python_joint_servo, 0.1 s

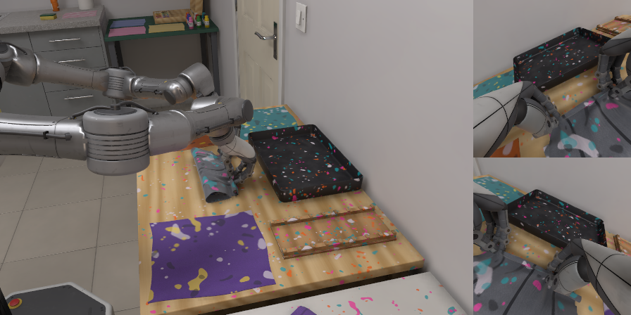R joints 82 42 -84 75 -100 54 -121, 702 -58 826, -24 22 -95, 97 0 -24, 0, tips 18 49 132, 26 61 136, 6 59 135, -11 56 131. L joints 56 35 -50 96 50 -81 67, 705 84 826, -23 -22 -95, -97 0 24, 0, tips 18 -49 132, 26 -61 136, 6 -58 134, -11 -55 131. Torso joints 631. Base. Camera 524 -1008 1427, 17 85 -49, 97 -22 -4
right.servo_j([1.424, 0.736, -1.464, 1.301, -1.737, 0.950, -2.114])
right.gripper.move(0.000)
right.move_thumb(0.018, 0.049, 0.132)
right.move_index(0.026, 0.061, 0.136)
right.move_middle(0.006, 0.059, 0.135)
right.move_ring(-0.011, 0.056, 0.131)
left.servo_j([0.975, 0.614, -0.881, 1.675, 0.873, -1.410, 1.164])
left.gripper.move(0.000)
left.move_thumb(0.018, -0.049, 0.132)
left.move_index(0.026, -0.061, 0.136)
left.move_middle(0.006, -0.058, 0.134)
left.move_ring(-0.011, -0.055, 0.131)
torso.move(0.631)
base.move(0.000, 0.000, 0.000)

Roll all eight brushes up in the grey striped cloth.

right.servo_j([1.422, 0.737, -1.461, 1.296, -1.737, 0.943, -2.119])
right.gripper.move(0.003)
right.move_thumb(0.016, 0.041, 0.134)
right.move_index(0.025, 0.060, 0.136)
right.move_middle(0.006, 0.060, 0.136)
right.move_ring(-0.011, 0.061, 0.131)
left.servo_j([0.976, 0.613, -0.878, 1.669, 0.874, -1.402, 1.160])
left.gripper.move(0.003)
left.move_thumb(0.016, -0.041, 0.134)
left.move_index(0.025, -0.060, 0.135)
left.move_middle(0.007, -0.060, 0.135)
left.move_ring(-0.011, -0.060, 0.131)
